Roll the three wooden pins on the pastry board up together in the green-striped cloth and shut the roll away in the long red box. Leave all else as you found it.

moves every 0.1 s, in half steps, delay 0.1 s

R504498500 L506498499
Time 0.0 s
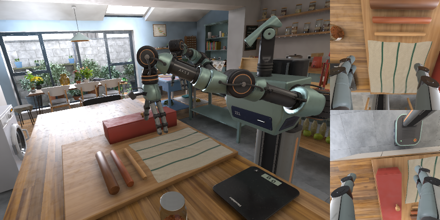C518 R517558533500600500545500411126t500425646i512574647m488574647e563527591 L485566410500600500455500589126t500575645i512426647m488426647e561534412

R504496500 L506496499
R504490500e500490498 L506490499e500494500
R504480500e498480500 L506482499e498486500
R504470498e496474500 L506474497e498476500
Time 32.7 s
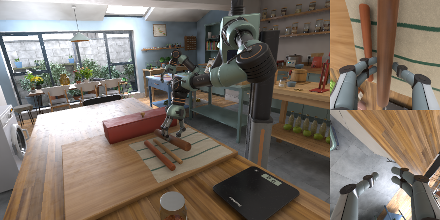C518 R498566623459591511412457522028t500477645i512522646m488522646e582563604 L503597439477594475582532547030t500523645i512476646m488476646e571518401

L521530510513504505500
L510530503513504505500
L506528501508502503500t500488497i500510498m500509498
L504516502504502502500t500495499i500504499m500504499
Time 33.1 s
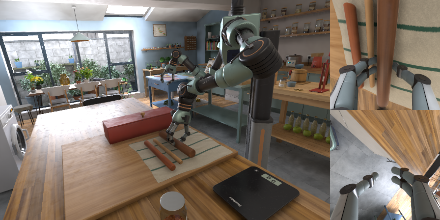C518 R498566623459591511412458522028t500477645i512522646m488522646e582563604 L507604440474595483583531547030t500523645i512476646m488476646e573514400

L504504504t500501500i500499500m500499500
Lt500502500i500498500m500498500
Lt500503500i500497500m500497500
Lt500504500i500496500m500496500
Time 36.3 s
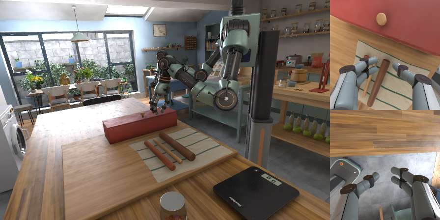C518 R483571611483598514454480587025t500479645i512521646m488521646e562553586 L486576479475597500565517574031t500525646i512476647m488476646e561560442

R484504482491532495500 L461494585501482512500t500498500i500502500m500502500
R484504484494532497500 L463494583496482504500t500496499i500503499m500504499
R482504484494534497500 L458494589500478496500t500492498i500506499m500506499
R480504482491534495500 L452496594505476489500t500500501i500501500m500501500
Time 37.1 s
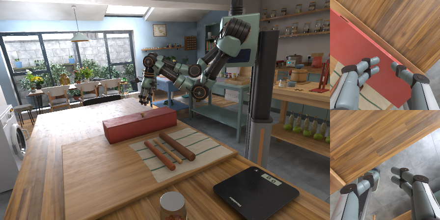C518 R475574603496600507499493600026t500478645i512521646m488521646e551543586 L467575516480598500542508590024t500521645i512480646m488480646e546558500

R486502483490528497500 L457496583499480476500
R487502487492524497500 L462496573500482478500
R491502491494518499500 L474498551500486486500
R495500493496512500500 L485500532503492494500
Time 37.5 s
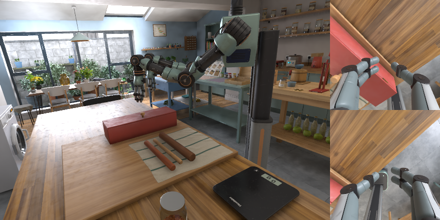C518 R471575599500600501521499598026t500478645i512521646m488521646e548539588 L456575535498600499527502596026t500522645i512479647m488479647e530542508

R502496496498506500500
L502496502
hold
hold
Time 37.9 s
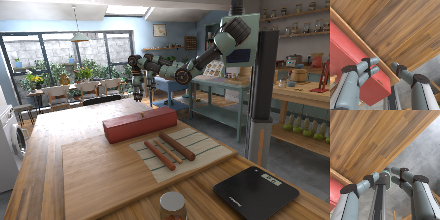C518 R470575599500600500525500597026t500478645i512521646m488521646e547538589 L455575538500600500525500597026t500522645i512479647m488479647e527537509

hold
hold
R502498498 L502500498
R502498496
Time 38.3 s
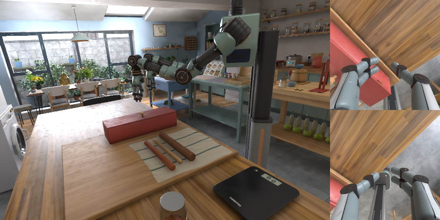C518 R470575599500600500525500597026t500478645i512521646m488521646e547538589 L455575538500600500525500597026t500522645i512479647m488479647e527537509

hold
L504498498
hold
hold
B500501504
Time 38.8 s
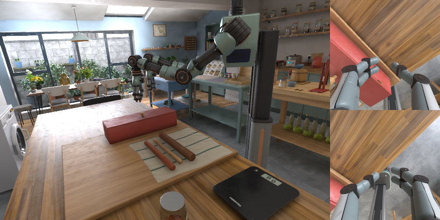C518 R470575598500600500525500597026t500478645i512521646m488521646e547537589 L455575538500600500525500597026t500522645i512479647m488479647e527538509

B501503513
B502507525
B503510537
B504513548
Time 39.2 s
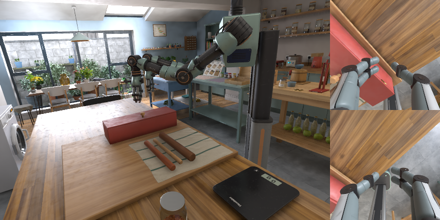C518 R467575593500600499521501598026t500478645i512521646m488521646e544537585 L454575532500600500521500598026t500522645i512479647m488479647e527537505

B504516557
B504518566
B505520572
B505520574
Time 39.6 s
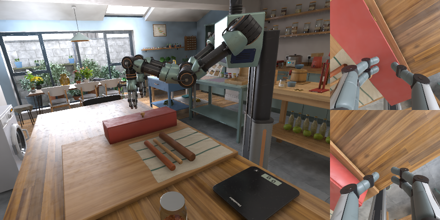C518 R455575561500600500505500600026t500478645i512521646m488521646e532537566 L452575498500600500505500600026t500522645i512479647m488479647e529537485

B505521577
B505521580
B505521577
B505521575
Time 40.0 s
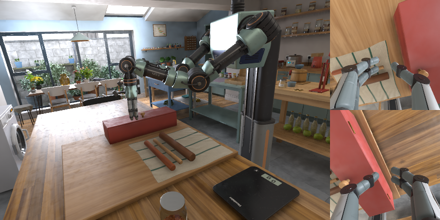C518 R448575515500600500482500598026t500478645i512521646m488521646e522537539 L460575454500600500482500598026t500522645i512479647m488479647e537538459

B504519570
B504516561
B504514554
B503512545
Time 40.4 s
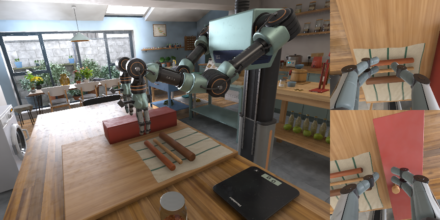C518 R451575473500600500462500592026t500478645i512521646m488521646e519537512 L475575416500600501462499593026t500522645i512479647m488479647e550538437

B502509533
B502506521
B501502509
hold
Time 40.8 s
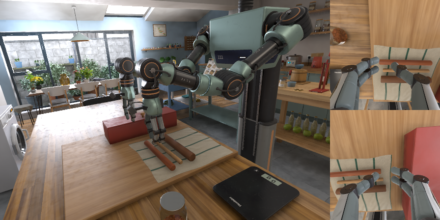C518 R456575453500600500452500588026t500478645i512521646m488521646e519537498 L486575398500600501452499588026t500522645i512479647m488479647e558538427

hold
hold
hold
hold
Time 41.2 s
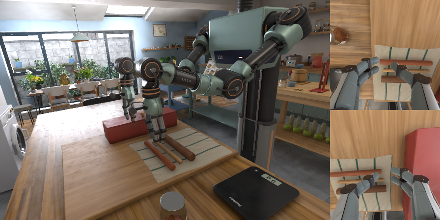C518 R456575453500600500452500588026t500478645i512521646m488521646e519537498 L486575399500600500452500588026t500522645i512479647m488479647e558538427

R504510498 L504512498
R502528498 L502528498
R502556498 L500556496
R502576496 L497576494
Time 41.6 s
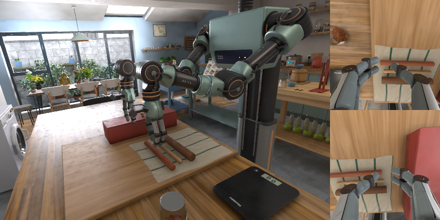C518 R456578452500600500452500588026t500478645i512521646m488521646e519538498 L486578398500600500452500588026t500522645i512479647m488479647e559538426

R501590494 L499592494
R501594494 L500596496
R502580498 L500580498
R502564500 L502562500
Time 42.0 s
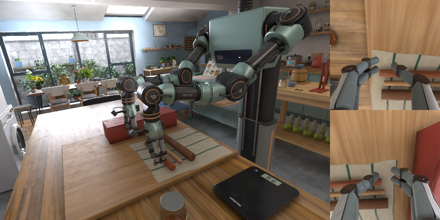C518 R456597451501600500452500588026t500478645i512521646m488521646e519539500 L485597397500600500452500588026t500522645i512479647m488479647e560539425

R502546502 L504546502
R502530504 L504530502
R502514504 L502514502
hold
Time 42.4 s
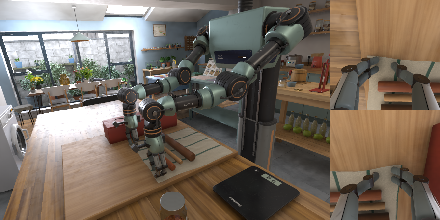C518 R456608451500600500452500588026t500478645i512521646m488521646e518538500 L485608396500600500452500588026t500522645i512479647m488479647e560539423

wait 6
R504498502 L504500502
R504500502 Lt500501500
R504502502t500505500i500496500m500496500 L504502502t500495500i500505500m500505500
R502504504
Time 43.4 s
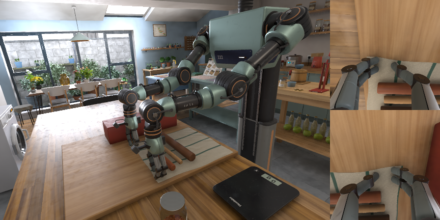C518 R456609451500600500452500588026t500478645i512521646m488521646e518538500 L485609396500600500452500588026t500522645i512479647m488479647e560538423

Ri500496500m500496500 Lm500505500
R502504504t500505500i500496500m500496500 Lt500495500i500505500m500505500
Rt500500499i500496500m500496500 L504504500t500494500i500505500m500505500
Ri500496500m500496500 Lt500499500i500505500m500505500
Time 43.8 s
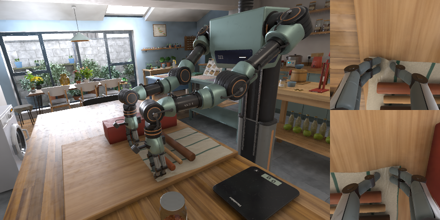C518 R456609451500600499452501588019t500481646i512517646m488517646e518538500 L485609397499600500452499588018t500519646i512484647m488484647e560538423

Ri500495500m500495500 Li500505500m500505500
Li500505500m500505500
R502504504t500499500i500496500m500496500 Li500505500m500505500
Ri500496500m500496500 Li500505500m500505500
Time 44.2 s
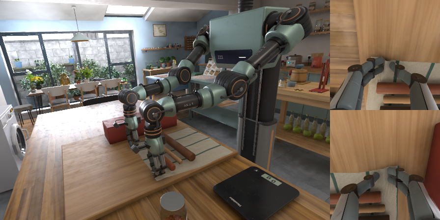C518 R456609451500600499452500588016t500479645i512512646m488512646e518538500 L485609397499600500452499588011t500518646i512490647m488489647e560538423

Ri500496500m500496500 Li500505500m500505500
Ri500496500m500496500 Li500505500m500505500
Ri500496500m500496500 Li500505500m500505500
Ri500496500m500496500 Li500505500m500505500
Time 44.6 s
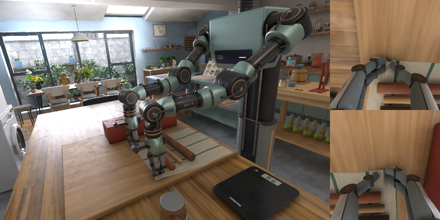C518 R456609451500600500452500588012t500478645i512508646m488508646e518538500 L485609397499600500452499588006t500519646i512495647m488495647e560538423

Ri500496500m500496500 Lt500493498i500504498m500504498
Rt500499500i500496500m500496500 L504504500t500486495i500508496m500508496
R504506502i500496500m500496500 Lt500481493i500510494m500510494
Rt500503500i500499500m500499500 Lt500485494
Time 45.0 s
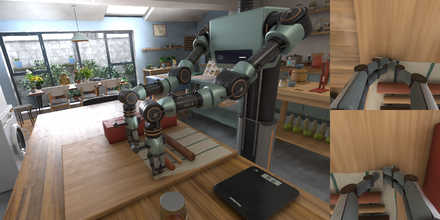C518 R456609451500600500452500588008t500478645i512503646m488503646e518538500 L485609397499600500452499588000t500516645i512500646m488500645e560538423

R504504504t500509498i500496498m500496498 Lm500508496
Rt500515496i500493496m500492496 Lt500488495
Rt500515494i500491495m500491495 L504502498
Rt500512495 L504504500
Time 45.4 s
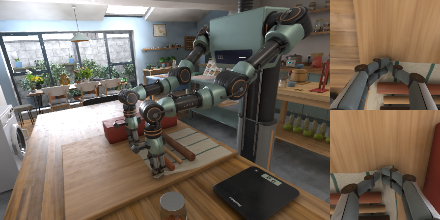C518 R456609451500600499452501588003t500480645i512500645m488500645e518538500 L485609397499600500452499588000t500513644i512502645m488501645e560538423

R502502504t500510496i500494497m500493497
R502502504
R502504504i500494498
hold
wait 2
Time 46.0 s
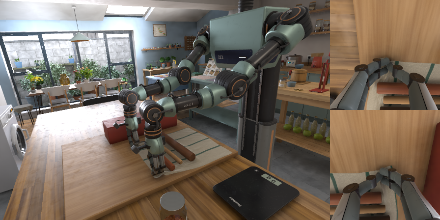C518 R456610451500600499452501588000t500486643i512496644m488497644e518538500 L485609397499600500452499588000t500512644i512501645m488501645e560538423

Ri500494497
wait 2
R494500501500500504500 L498500496498500502500
R485496496497500510500 L489494491495500507500
R472488487494502517500t500510496 L474488485490500515500
R462480480489502523500 L464482482486500522500
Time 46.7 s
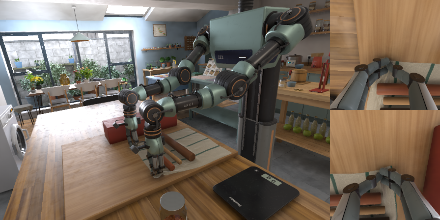C518 R454610450497600499452500588000t500486643i512496644m488497644e518539500 L484609396497600499452500588000t500512644i512502645m488501645e560538423

R457480479485500528500 L460482480483500528500i500508496
R460488480484500532500 L460488480483500530500
R460494480484500532500 L461494478484500532500
R462496480484500532500 L461496478484500532500
